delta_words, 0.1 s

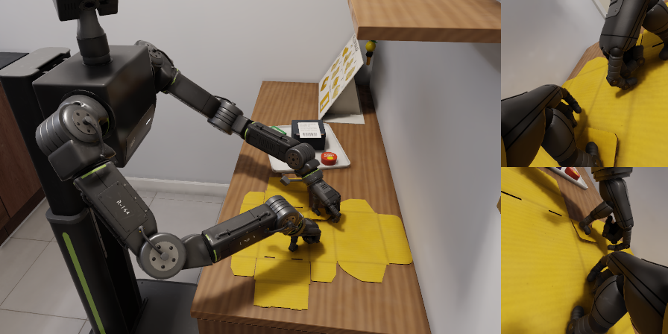R 130 801 793, 2 100 0, 78 -2 63, 25, tips 13 13 90, 13 65 91, 5 36 62, -8 34 56, -18 33 50. L 208 788 879, 13 98 -15, -63 19 75, 30, tips 12 -10 91, 13 -68 91, 5 -36 62, -8 -34 56, -18 -33 50. Base. Camera 801, -1 56 83, 100 2 0

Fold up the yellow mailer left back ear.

R left 1 down 17 near 1 tipleft 1 open 3t503499502i499504503m500500500r500500500l500500500 L right 3 up 22 away 13 tipaway 0 close 1t500499500i499500500m500500500r500500500l500500500
